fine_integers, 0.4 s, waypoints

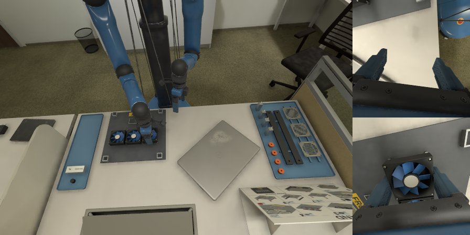R 513 -41 790, -1 0 -100, 100 0 -1, 79. L 372 126 863, 15 -5 -99, -91 38 -16, 94. Base. Camera 963 132 1598, -56 -3 -83, 4 100 -6
51321,-4089,79040,-22163,-22191,87,7893,37240,12561,86304,-16804,25262,-1947,9400,0,0,0

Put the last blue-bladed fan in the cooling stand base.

51334,-4090,78329,-22170,-22196,66,6914,37239,12559,86301,-16805,25263,-1945,9400,9,-1,0
